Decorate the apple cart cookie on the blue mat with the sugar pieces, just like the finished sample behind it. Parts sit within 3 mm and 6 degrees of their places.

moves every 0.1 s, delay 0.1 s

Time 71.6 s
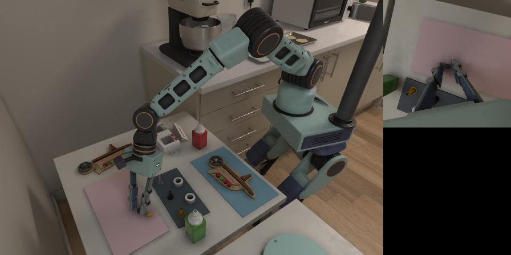C537 R456669377484594470411499545025e538553416

R500502500
hold
hold
R500500500500500500486
hold
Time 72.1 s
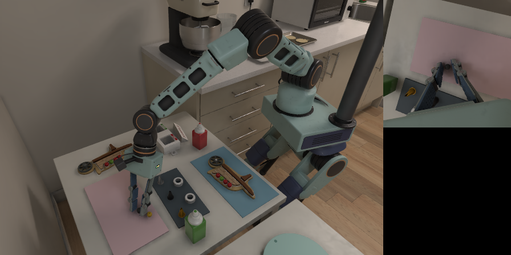C537 R456670377484594470411499545025e538554415

hold
hold
hold
hold
R500491500
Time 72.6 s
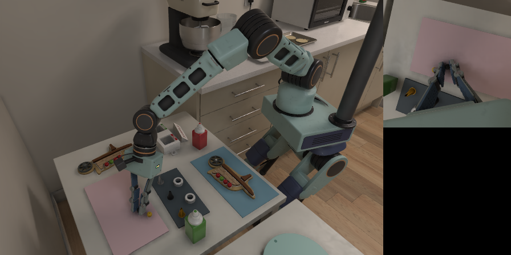C537 R456670377484594470411499545015e538554415

R502481502
R510471508500498500500
R520467516500495499500
R531471528500490499500
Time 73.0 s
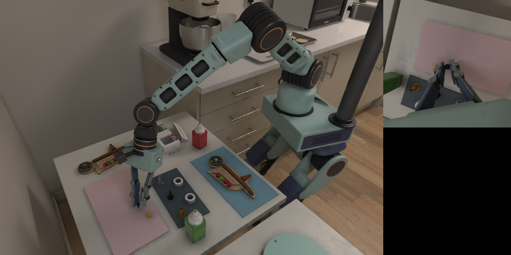C537 R458663378484594469410499544015e541549417

R539481536500485499500
R543489539500482499500
R545494540501481499500
R546499540501480499500
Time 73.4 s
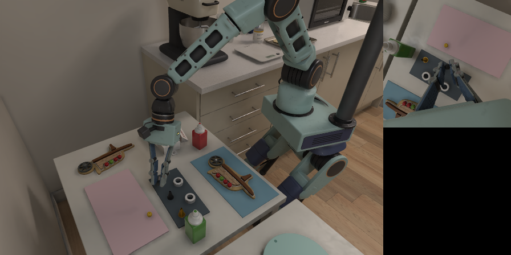C537 R474653392490594466403499526015e549534429

R545502540501481499500
R545504540500481499500
R546506540500480499500
R545509539501481499500
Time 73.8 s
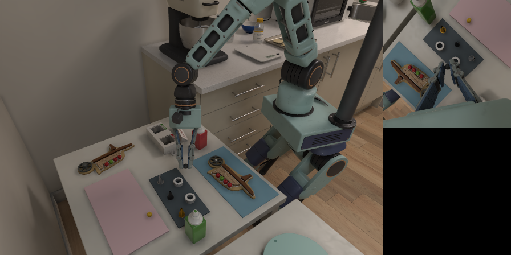C537 R494653409500594465400499498015e556525442

R543511538501483499500
R539515535501487499500
R533518530501491499500
R521518518501495499500
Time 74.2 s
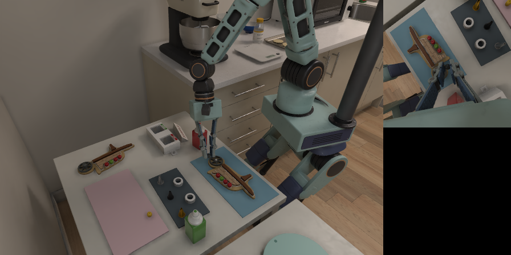C537 R513658425508594466404499473015e560521450

R509515508
R502509502
hold
R500500500
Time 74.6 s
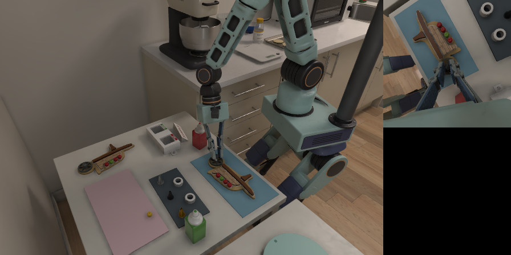C537 R519664430511594468405500469015e557522451

hold
hold
R500503500e498502496
R500506500
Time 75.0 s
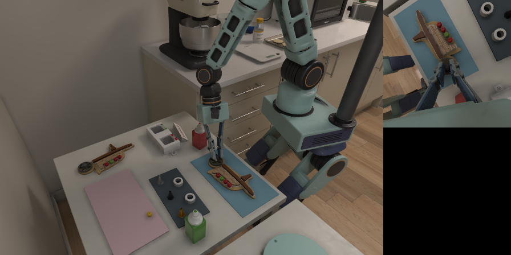C537 R519664430510594468405500469015e557522451

R500507500
R500506500
R500505500
R500503500
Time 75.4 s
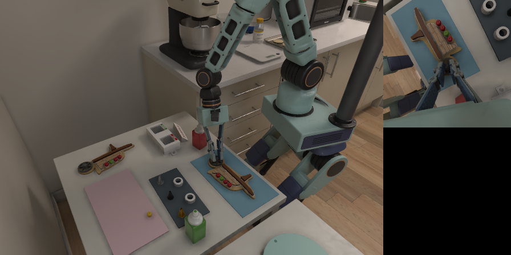C537 R519667430511594468405500469015e554523450

hold
hold
R500500500500500501510
R500500500500500501506
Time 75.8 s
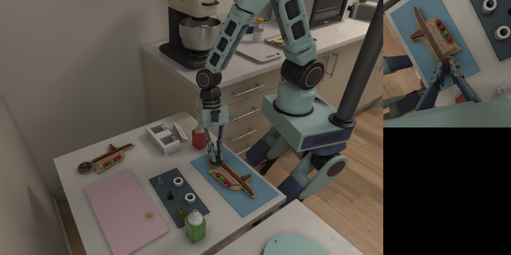C537 R519667430510594468405500469015e554524449

R500500500
hold
R500498500
R500490500
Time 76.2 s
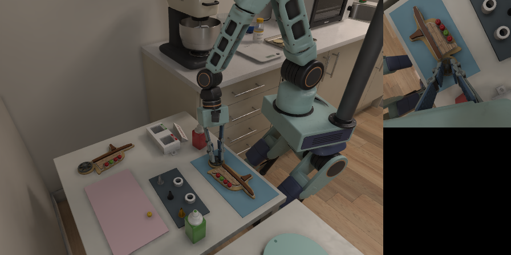C537 R519667430510594468405499469021e554524450

R500478501500500500513
R499461502
R499447503500500499522
R499441504
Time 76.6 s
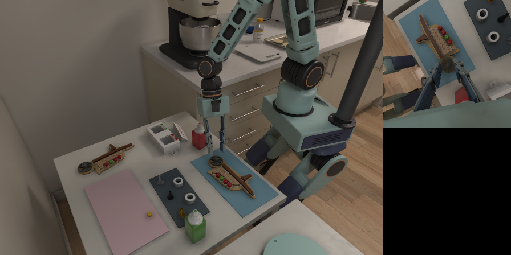C537 R519654430509594467405499469038e563519452

R499445504
R499459503
R500476502
R499489500
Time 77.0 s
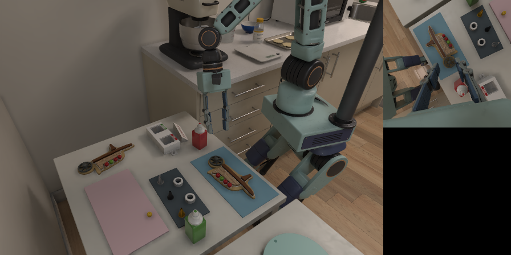C537 R518634432510594467405499470045e580514462

hold
R500500500
hold
hold
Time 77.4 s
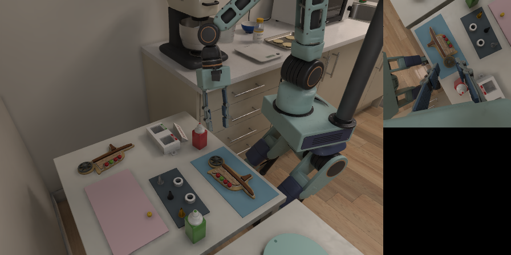C537 R518632432510594468405500469045e581513463

hold
hold
hold
hold
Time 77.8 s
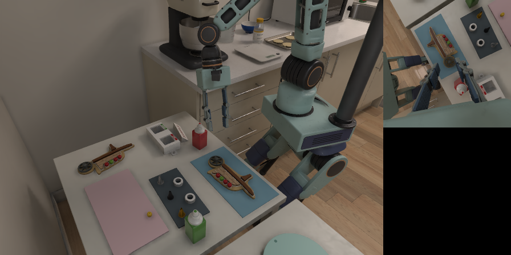C537 R518632432510594467405500469045e581513463

hold
hold
hold
hold
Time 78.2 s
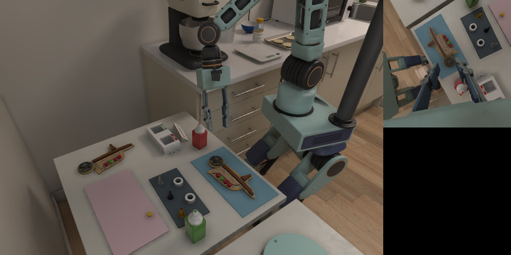C537 R518632432510594467405500469045e581513463

done
